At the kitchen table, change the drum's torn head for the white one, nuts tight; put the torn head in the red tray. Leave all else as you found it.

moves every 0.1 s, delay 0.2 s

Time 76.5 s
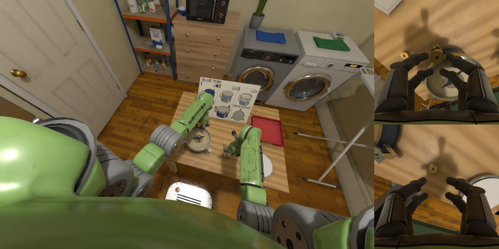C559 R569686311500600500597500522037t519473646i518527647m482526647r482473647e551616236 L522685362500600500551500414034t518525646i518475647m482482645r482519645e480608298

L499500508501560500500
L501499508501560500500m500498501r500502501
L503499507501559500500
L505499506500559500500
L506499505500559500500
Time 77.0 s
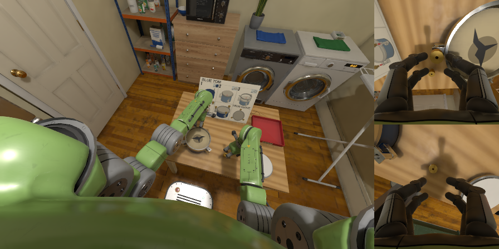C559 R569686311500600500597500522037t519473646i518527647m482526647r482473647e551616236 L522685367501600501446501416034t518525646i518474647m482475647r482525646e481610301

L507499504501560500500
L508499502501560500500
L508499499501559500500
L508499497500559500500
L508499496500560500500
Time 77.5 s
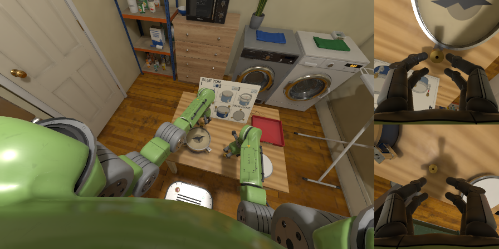C559 R569686311500600500597500522037t519473646i518527647m482526647r482473647e551615236 L526685368501600500400501509034t518525646i518474647m482475647r482525647e484612304

L507499495501559500500
L505500493501559500500
L504500491501560500500
L503499490501560500500
L500499490500559501500
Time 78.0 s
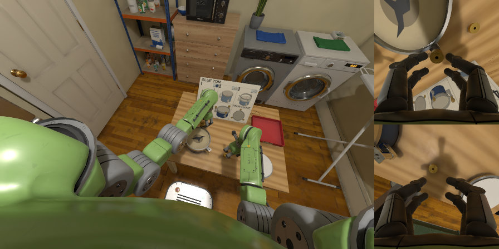C559 R569686311500600500597500522037t519473646i518527647m482526647r482473647e551615236 L530685366501600500462500593034t518525646i518474647m482475647r482525647e485615302

L498499491500559501500
L497499491500558500500
L496500492500549500500
L496500494501537500500
L497500496500521500500
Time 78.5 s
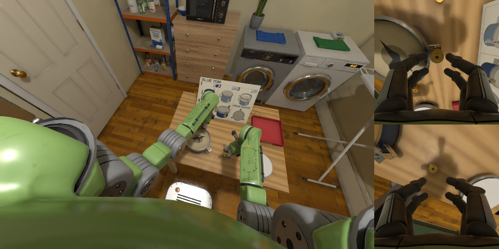C559 R569686311500600500597500522037t519473646i518527647m482526647r482473647e551615236 L529685361500600500560500580034t518525646i518474647m482475647r482525647e484619299

hold
hold
hold
L500499500t500495500i500506500m500505500r500495500
hold
L499499500501499500500t500495500i500506500m500505500r500495500
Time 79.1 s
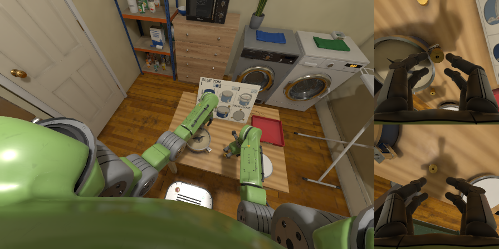C559 R569686311500600500597500522037t519473646i518527647m482526647r482473647e551616236 L529685361500600500574500567034t518525646i518475647m482475647r482525647e483620298

Lt500496500i500506500m500506500r500495500
L499500500500498500500t500498499i500504498m500503499r500497499
L500500500500496500500t500494498i500511496m500510497r500491497
L501499501500485500500t500489495i500518492m500515493r500485493
L502499503500472499500t500487495i500520492m500516493r500484493
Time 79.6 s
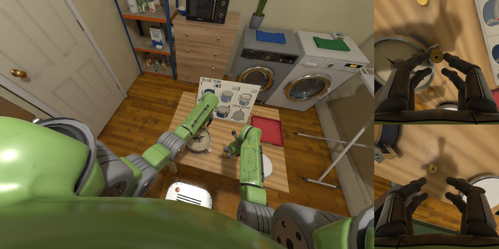C559 R569686311500600500597500522037t519473646i518527647m482526647r482473647e551616237 L529685361500600500572500569023t518520646i518480647m482483646r482517646e483620299

L502499505500458499500t500486495i500521492m500512495r500488495
L502498507500447500500r500493498
L501499508500442500500
L499499508500441500500m500506497
L497499508500441500500
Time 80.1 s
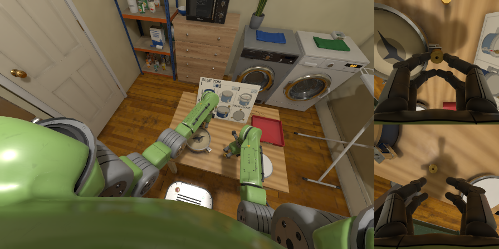C559 R569686311500600500597500522037t519473646i518527647m482526647r482473647e551616236 L530685364500600500511500599020t518518646i518482646m482494642r482506642e485616301

L495499507500441499500
L494499506500442499500
L493499505500442500500
L492499503500441500500
L491499501500441500500
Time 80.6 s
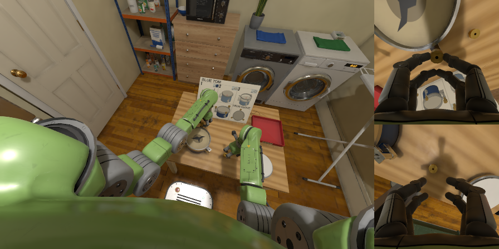C559 R569686311500600500597500522037t519473646i518527647m482526647r482473647e551616236 L528685368500600500418500557020t518518646i518482646m482494642r482506642e485612304

L490499500500441500500
L491499498500441500500
L491499496500441500500
L492499494500442499500e495499495
L494499493500442499500e495501494
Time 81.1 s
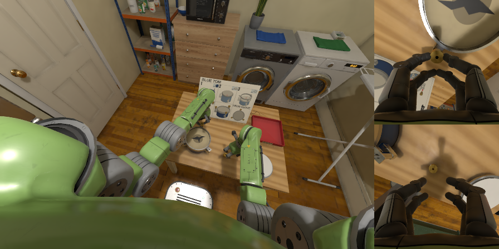C559 R569686311500600500597500522037t519473646i518527647m482526647r482473647e551616236 L524685368500600500411500454020t518518646i518482646m482494642r482506642e483609303

L495499492500442500500
L497499491500441500500e497501494
L499500490500441500500e497502493
L501499490500441500500
L502500491500441500500e500499495
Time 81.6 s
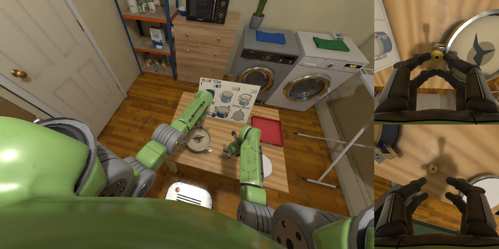C559 R569686311500600500597500522037t519473646i518527647m482526647r482473647e551616237 L522685364500600500498500400020t518519646i518482646m482494642r482506642e481610300

L504500492500441499500e500502496
L505500493500443499500
L505499495500452500500e503499499
L505499496500463500500e502503500
L503498498500479500500
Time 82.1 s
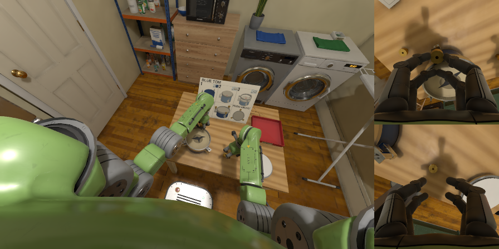C559 R569686311500600500597500522037t519473646i518527647m482526647r482473647e551616237 L524686361500600500586500449020t518519646i518482646m482494642r482506642e481609298

hold
L499496499500499500500
L499494499
L499491499
L499490499
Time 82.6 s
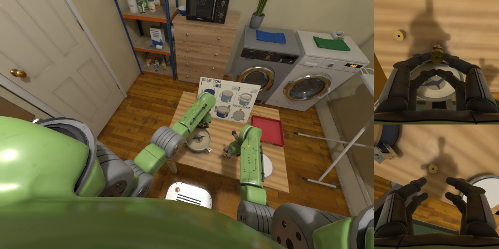C559 R569685311500600500597500522037t519473646i518527647m482526647r482473647e551615236 L525684360500600500596500473020t518519646i518482646m482494642r482506642e481608297

L499489499
L499489499
L500493499
hold
hold
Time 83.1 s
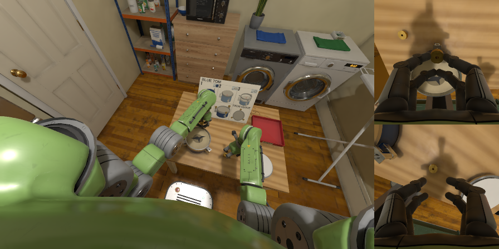C559 R569685311500600500597500522037t519473646i518527647m482526647r482473647e551615236 L525679360500600500596500473020t518519646i518482646m482494642r482506642e481606297

L499499499t501486494i499520492
R499499499t500497500i500503500m500503500r500497500 L498499499
R496497501500503500500t500491500i500509500m500509500r500492500 L494498499500498500500
R491495504500507500500t500486500i500514500m500514500r500486500 L488496500500495500500
R484491508500513500500t500484500i500517500m500517500r500483500 L477496500500491500500
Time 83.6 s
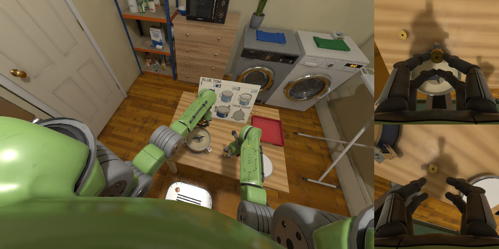C559 R568685311500600500598500522040t519472646i518528647m482528647r482472647e551615236 L524679360500600500596500473020t519518646i518482646m482494642r482506642e480606296

R477489511500519500500t500483500i500518500m500518500r500482500 L467497500500487500500
R469491515500527500500t500482500i500518500m500519500r500482500 L459500500500484500500
R462495519500533500500t500482500i500519500m500519500r500481500 L453504501500482500500
R458497522500537500500t500483500i500519499m500519499r500481499 L452511502500481500500
R456499523501539501500t500484500i500518499m500517499r500482499 L455518502500482500500
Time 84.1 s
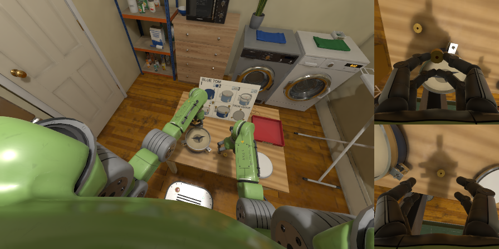C559 R557681318500600500599500487091t519446647i518553647m482553647r482447647e551617242 L509678361500600500600500494020t519518646i518482646m482494642r482506642e471607292

R456499524501540501500t500489500 L462527501500485501500
R456499523500540501500m500506500 L470535500500488501500
R457499522500538501500 L480542500500492500500
R460500521501536500500 L487544500500495500500
R466500518501531500500 L493537500501497501500
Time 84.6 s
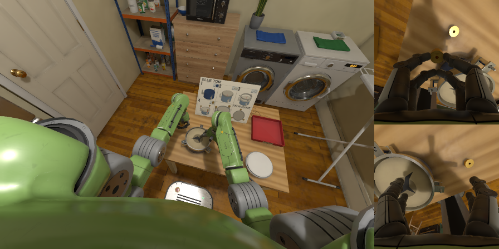C559 R534681330500600499566499425126t519426647i518574646m482574646r482426646e546620256 L489692361500600500597500522020t519518646i518482646m482494642r482506642e465613290

R473499514501525501500 L497528499
R482499509501517501500 L500517498501500500500
R489499505501511501500 L501509498
R495499502
R498499500500502501500 L501500499
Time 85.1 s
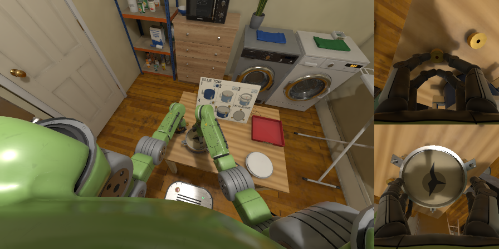C559 R519681338501600500526500403126t519426647i518574646m482574647r482426646e541620264 L486708361500600499597500526020t519518646i518482646m482494642r482506642e465618292

R500500499
R501500499500500500500
hold
Rt500496498i500504499m500504498r500496498
Rt500486492i500514493m500514493r500486493
